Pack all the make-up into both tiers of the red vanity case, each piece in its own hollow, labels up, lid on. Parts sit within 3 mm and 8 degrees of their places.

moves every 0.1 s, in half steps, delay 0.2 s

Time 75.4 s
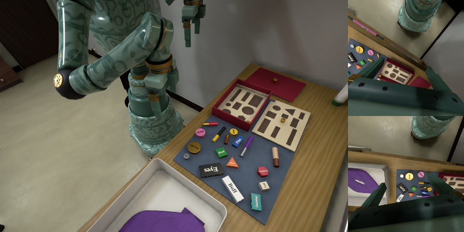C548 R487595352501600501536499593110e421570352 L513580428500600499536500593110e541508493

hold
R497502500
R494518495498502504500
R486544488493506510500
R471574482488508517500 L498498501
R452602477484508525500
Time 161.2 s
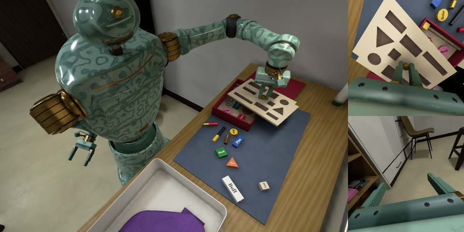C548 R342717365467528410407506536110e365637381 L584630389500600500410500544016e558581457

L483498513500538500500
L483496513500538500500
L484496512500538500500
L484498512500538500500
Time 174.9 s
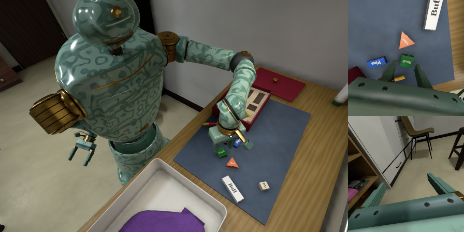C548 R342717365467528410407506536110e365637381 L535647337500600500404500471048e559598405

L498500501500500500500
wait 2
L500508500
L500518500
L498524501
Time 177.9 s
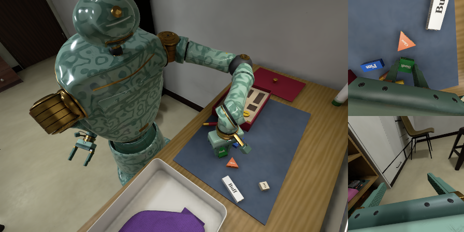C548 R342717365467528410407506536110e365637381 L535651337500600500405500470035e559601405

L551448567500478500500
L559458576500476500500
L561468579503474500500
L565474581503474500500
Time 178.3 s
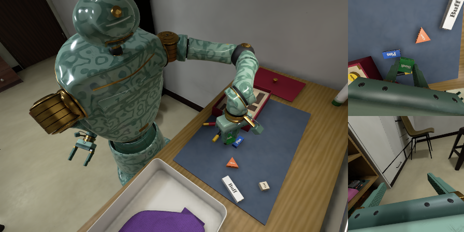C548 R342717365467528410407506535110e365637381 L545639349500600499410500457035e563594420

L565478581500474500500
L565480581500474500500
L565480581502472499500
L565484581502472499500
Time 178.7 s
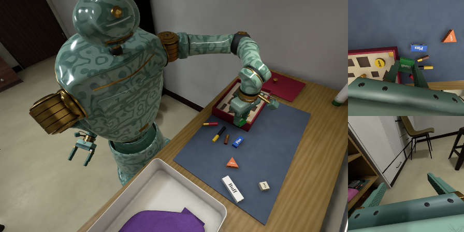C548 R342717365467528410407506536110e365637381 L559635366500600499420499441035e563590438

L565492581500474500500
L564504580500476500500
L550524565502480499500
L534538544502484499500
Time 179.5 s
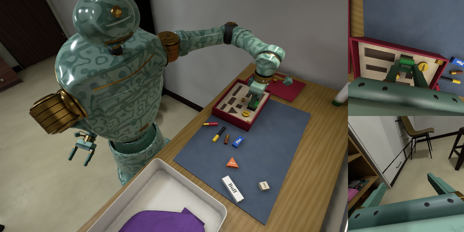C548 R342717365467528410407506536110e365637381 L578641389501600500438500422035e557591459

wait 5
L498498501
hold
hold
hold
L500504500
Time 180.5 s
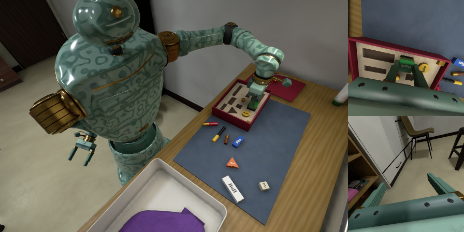C548 R342717365467528410407506536110e365637381 L578641389500600500438500422035e557591459

L500510500
L500514500
L500516500
L498514501
L498510501
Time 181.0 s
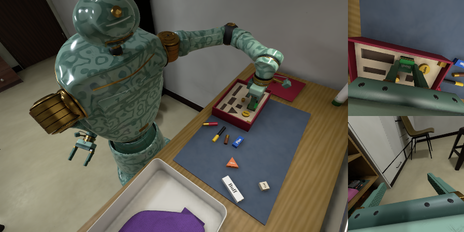C548 R342717365467528410407506536110e365637381 L578643389500600500438500422035e557591459

hold
hold
hold
L499500498500500500517
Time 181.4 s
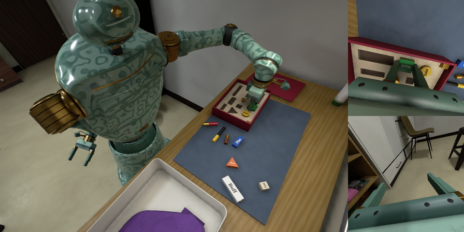C548 R342717365467528410407506536110e365637381 L578645389500600500438500422035e557592459

hold
hold
hold
L500490500
L500474500
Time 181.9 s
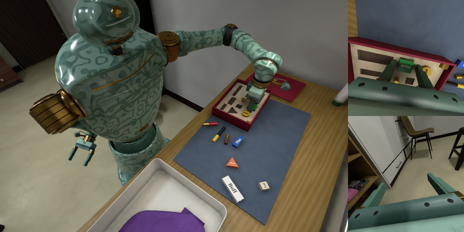C548 R342717365467528410407506536110e365637381 L578645389500600500438500422052e557592459

L488458491500498500500
L467448477500492500500
L447454457500488500500
L430470438500484500500
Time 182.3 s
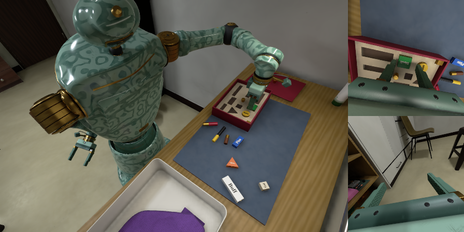C548 R342717365467528410407506536110e365637381 L576639388500600500439500421052e558591458

L424490425500480500500
L425504416500480500500
L433512413500480500500
L439514408501480502500
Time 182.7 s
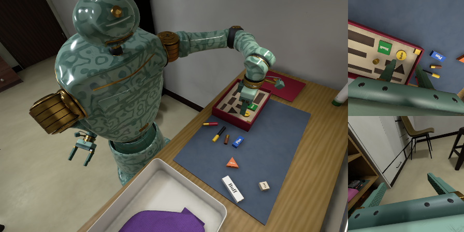C548 R342717365467528410407506536110e365637381 L562634375501600500449500414052e561591449

L448514403500480500500
L455514399498480501500
L461516396498480501500
L469518395500480500500
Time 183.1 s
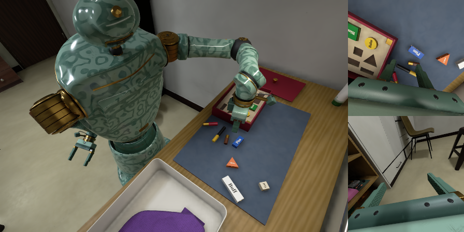C548 R342717365467528410407506536110e365637381 L549638352500600500464500407052e563596422

L479524400499480498500
L486528410497482500500
L493530432497488500500
L498526461499494498500e487508467
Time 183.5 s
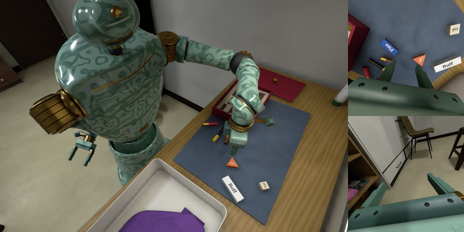C548 R342717365467528410407506536110e365637381 L544642334500600500476501403052e560598406

L502520483e496502488
hold
L502502499498500501500
hold
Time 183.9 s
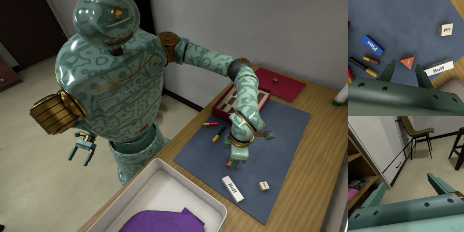C548 R342717365467528410407506536110e365637381 L543647326501600500480500402052e556600397

hold
L500508503
L500518503
L500524500
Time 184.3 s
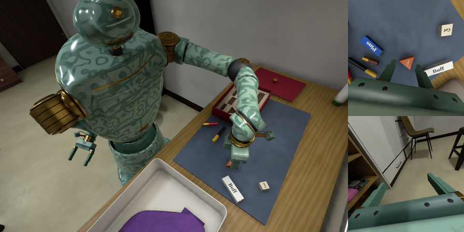C548 R342717365467528410407506536110e365637381 L543647326500600500480500402052e556600397

L500524500
L498516501
hold
L500500500
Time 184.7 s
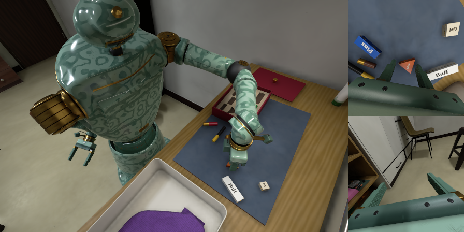C548 R342717365467528410407506536110e365637381 L543652326500600500480500402052e556603398

hold
L500500500500500500481
hold
hold
hold
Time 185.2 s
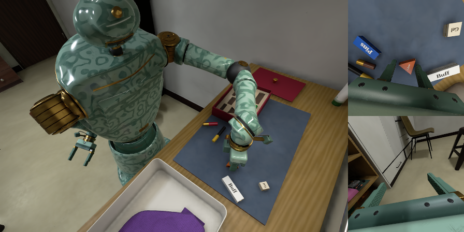C548 R342717365467528410407506536110e365637381 L543652326500600500480500402037e556603398

hold
L498498501500500500494
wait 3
L501484502500504500500
L502470509500508500500
L505460519500518500500
L506462531500530500500
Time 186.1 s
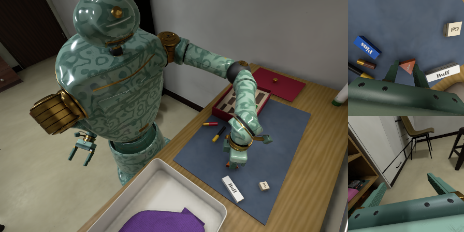C548 R342717365467528410407506536110e365637381 L543650327500600500479500402037e557601398

L508470537500536500500
L506480538500538500500
L506486538500538500500
L508490540501538502500
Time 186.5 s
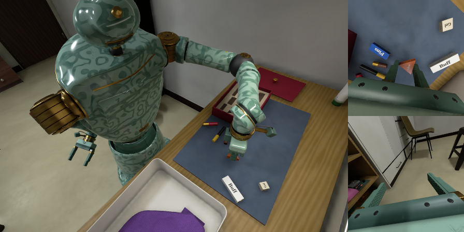C548 R342717365467528410407506536110e365637381 L544644332500600499462500408037e559597403

L509490538501538502500
L508490537500538500500
L506492538500538500500
L508492540502538499500
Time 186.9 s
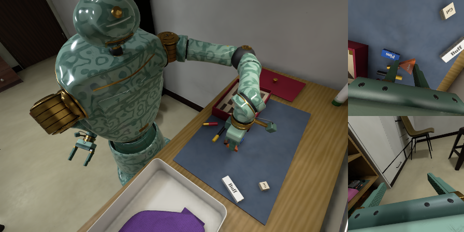C548 R342717365467528410407506536110e365637381 L546641341500600500435500424037e562593413

L509490538502538499500
L506490538501538502500
L506490538501538502500
L508492540500538500500
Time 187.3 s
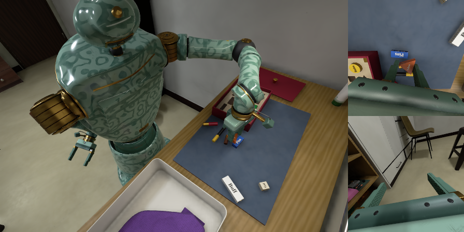C548 R342717365467528410407506536110e365637381 L548640348501600500419500442037e563591418

L509490538500538500500
L508490537500538500500
L508490537500536500500
L506492538500538500500
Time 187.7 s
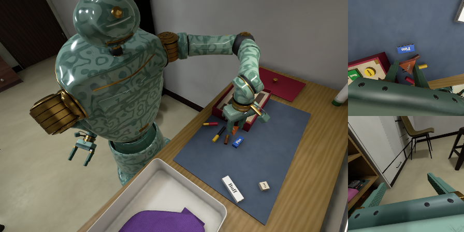C548 R342717365467528410407506536110e365637381 L550638356500600500406500467037e564588427

L506490538500538500500
L506490538501538502500
L509490538501538502500
L509492538500538500500
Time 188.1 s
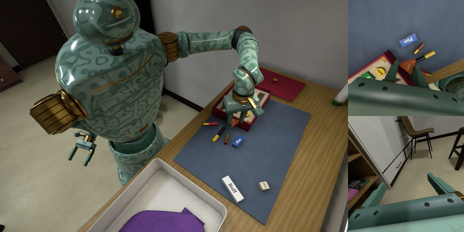C548 R342717365467528410407506536110e365637381 L552636364501600500400500497037e564585437

L508492540500538500500
L506490538500538500500
L508492537502536499500
L508492537502538499500
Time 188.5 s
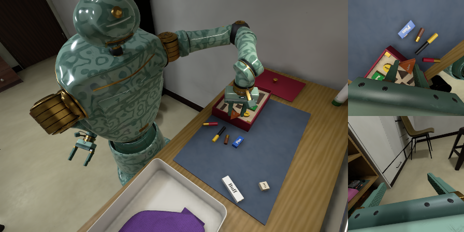C548 R342717365467528410407506536110e365637381 L553635372500600500403500525037e562583445

L506498538500538500500
L506504538500536500500
L507518532500532500500
L507530525500524500500
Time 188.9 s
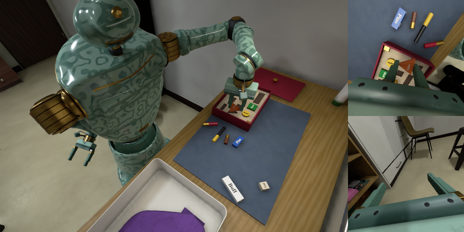C548 R342717365467528410407506536110e365637381 L555634379501600500412501547037e560582451

L503534513501514502500
L501528504
L498516501
L498506501499500498500
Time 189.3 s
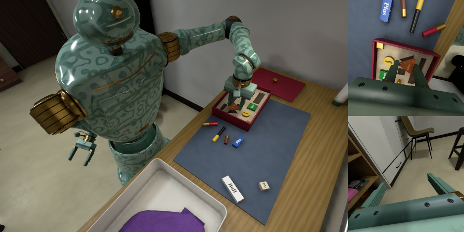C548 R342717365467528410407506536110e365637381 L556639384500600500421500562037e559584457

hold
hold
L500502500
L500508500
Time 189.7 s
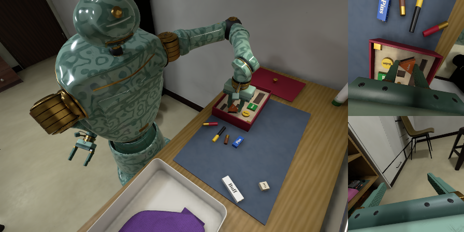C548 R342717365467528410407506536110e365637381 L556641385501600500422501562037e558585457

L500514500
L500516500
L500514500
L500510500
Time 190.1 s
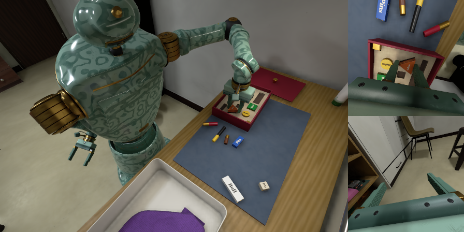C548 R342717365467528410407506536110e365637381 L556643385501600500422501562037e559586457

hold
hold
hold
L500498500500500500510
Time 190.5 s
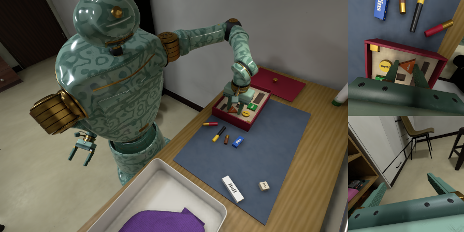C548 R342717365467528410407506536110e365637381 L556645385501600500422501562037e559586457

L500498500500500500508
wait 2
L497490500
L497474500
L496458485500494500500
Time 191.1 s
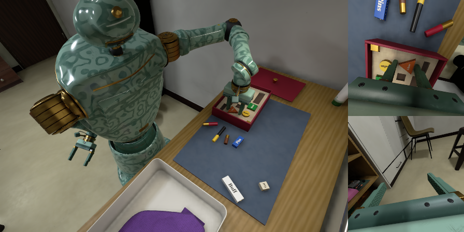C548 R342717365467528410407506536110e365637381 L556645384501600500422501562045e559586457

L492448460500484500500
L487454434500474500500
L481474413500466500500
L477494401500462500500
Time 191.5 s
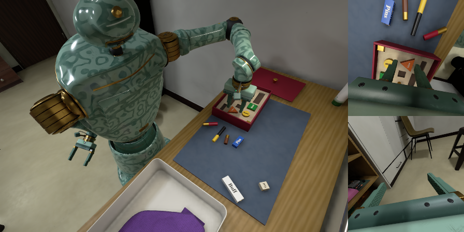C548 R342717365467528410407506536110e365637381 L555637381501600499419501558045e560584453

L478508396500460500500
L478512396500460500500
L478516399500460500500
L478516396499460498500
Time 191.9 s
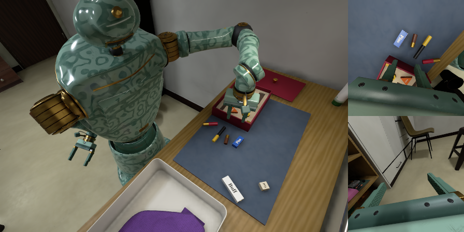C548 R342717365467528410407506536110e365637381 L551635361500600500406500535045e564583433

L478518396497460500500
L478516396497460500500
L479516397499460498500
L478516396499460498500
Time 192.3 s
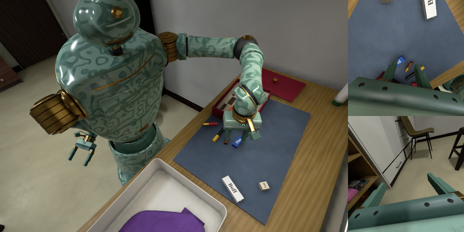C548 R342717365467528410407506536110e365637381 L546638340500600501400500507045e562586410

L478518396499460498500
L480520402497462500500
L482522408497466500500
L486520430499474498500
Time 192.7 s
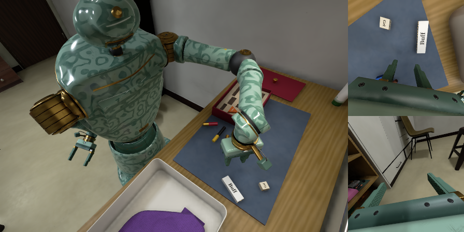C548 R342717365467528410407506536110e365637381 L541642316500600501403500474045e551590385

L491518452499482498500
L496514475498490497500
hold
hold
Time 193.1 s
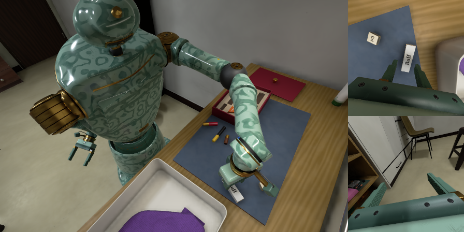C548 R342717364467528410407506536110e365637381 L538646303500600501409500459045e544591375

hold
hold
hold
L502500499
hold
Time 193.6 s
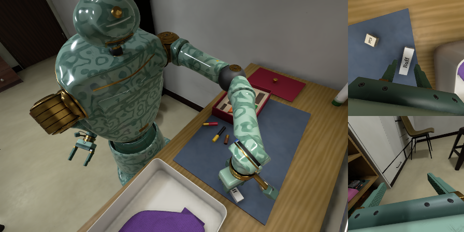C548 R342717365467528410407506536110e365637381 L538647302501600500409501458045e543592375

hold
hold
L500508503
L500518503
L501526502
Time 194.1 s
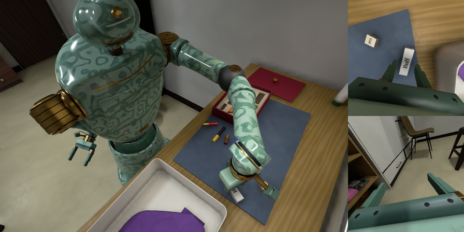C548 R342717365467528410407506536110e365637381 L538647302501600500409501458045e543593375

L500524500
L498516501
hold
hold
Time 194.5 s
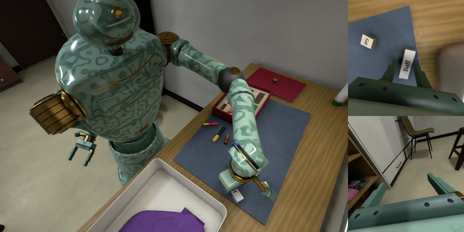C548 R342717365467528410407506536110e365637381 L538651302501600500409501458045e543595375

hold
L500500500500500500475
hold
hold
hold
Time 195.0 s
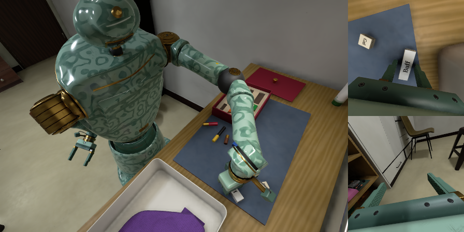C548 R342717365467528410407506536110e365637381 L538652302501600500409501458034e542595375

hold
L498498501500500500493
L498498501498500501504
L500498500
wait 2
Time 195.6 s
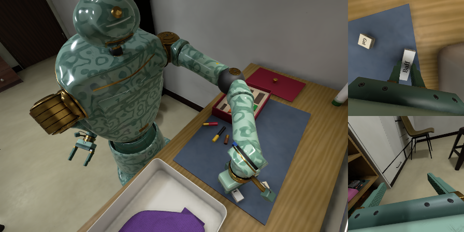C548 R342717365467528410407506536110e365637381 L538652302500600499409500458024e543595375

hold
L502482506502502499500
L507466515502504499500
L520450540500512500500
L534446570501520502500
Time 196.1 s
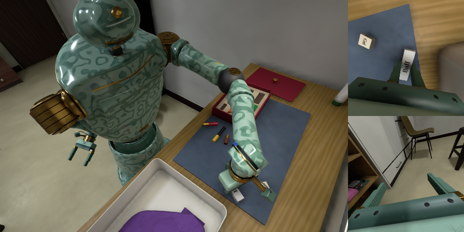C548 R342717365467528410407506536110e365637381 L539650303501600500409501459025e544593376

L544454590501528502500e559478586
L550466601501532502500
L552478604501532502500
L552482607501532502500
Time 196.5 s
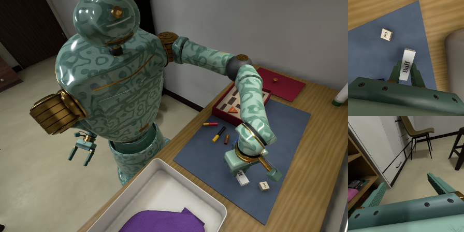C548 R342717365467528410407506535110e365637381 L546641317501600499404500473025e555589392

L551486605501532502500
L552486607502534499500
L552488607503534500500
L552486604501532502500
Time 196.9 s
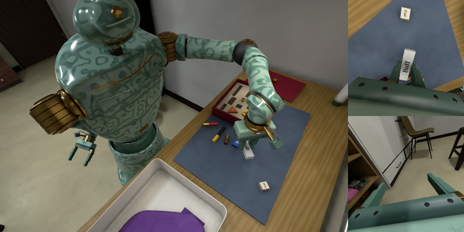C548 R342717365467528410407506536110e365637381 L556637336500600499400500493025e562586409

L552486607501532502500
L553486605500532500500
L552486607500534500500
L553486605500534500500
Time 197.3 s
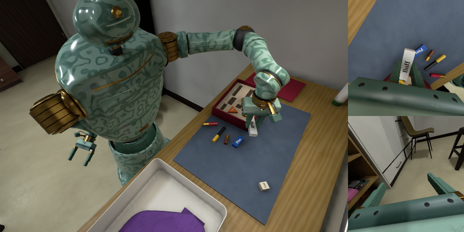C548 R342717365467528410407506536110e365637381 L568634360500600499402500519025e564582435

L552486604502532499500
L552488604502532499500
L552496604500532500500
L550506601501532502500
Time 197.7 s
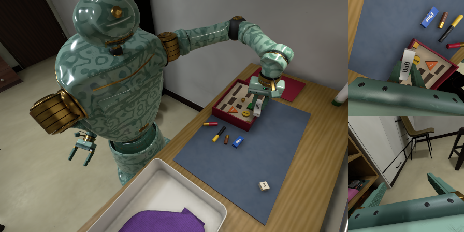C548 R342717365467528410407506536110e365637381 L577632379500600499408500539025e561581450

L543526585502526499500
L533542566502520499500
L518544537502512499500
L505534514
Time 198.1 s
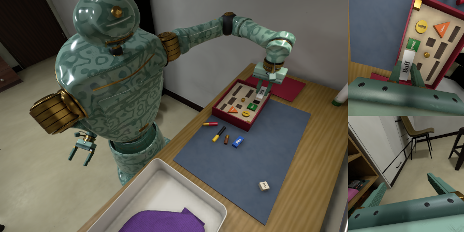C548 R342717365467528410407506536110e365637381 L588634399500600499419500558025e555582464

L498518501
hold
hold
hold
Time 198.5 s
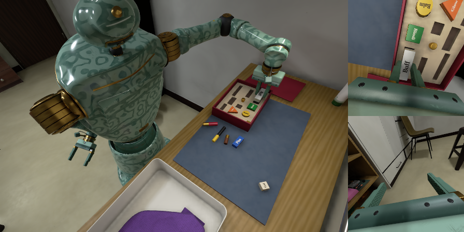C548 R342717365467528410407506536110e365637381 L590641404500600500422500562025e554584467

hold
L500504500
L500510500
L500514500
L500516500
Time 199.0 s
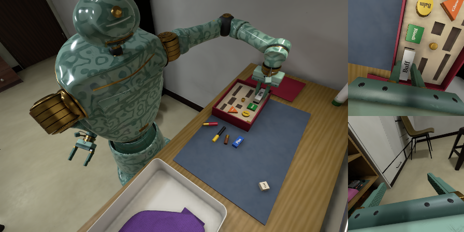C548 R342717365467528410407506536110e365637381 L590642404500600500422500562025e554584467

L500514500
L500510500
hold
hold
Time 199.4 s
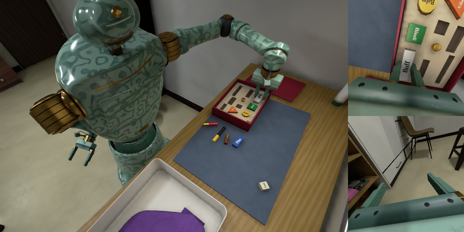C548 R342717365467528410407506536110e365637381 L590645404500600500422500562025e554585467

hold
L498498501500500500510
L498498501500500500509
hold
L499500498
